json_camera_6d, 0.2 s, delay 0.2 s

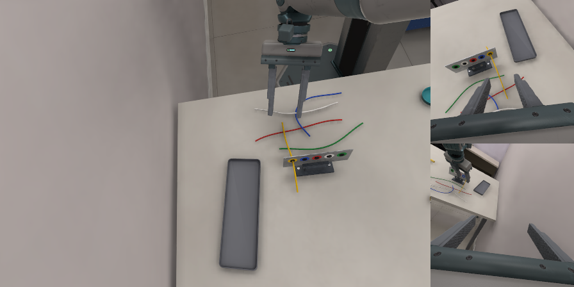R -88 -560 800, -9 100 -3, -98 -9 -16, 128. L 175 -82 708, 2 88 47, -97 -11 24, 58. Camera 728, -18 -45 -87
{"right": {"position": [-0.088, -0.560, 0.800], "rotation": [0.164, -0.017, -0.986, -0.982, -0.094, -0.162], "gripper": 0.128}, "left": {"position": [0.175, -0.082, 0.708], "rotation": [-0.261, 0.454, -0.852, -0.965, -0.108, 0.238], "gripper": 0.058}}

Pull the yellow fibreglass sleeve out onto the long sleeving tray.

{"right": {"position": [-0.088, -0.560, 0.800], "rotation": [0.166, -0.020, -0.986, -0.982, -0.094, -0.163], "gripper": 0.128}, "left": {"position": [0.177, -0.083, 0.733], "rotation": [-0.151, 0.409, -0.900, -0.980, 0.054, 0.189], "gripper": 0.055}}
